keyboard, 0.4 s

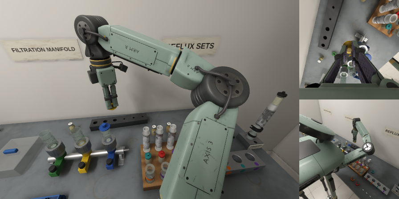R -153 262 372, 0 100 1, 59 0 -81, 11. Base. Camera 1353, 0 56 83, 100 0 0

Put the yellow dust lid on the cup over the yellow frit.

> a70 f1 s59 q1 x4
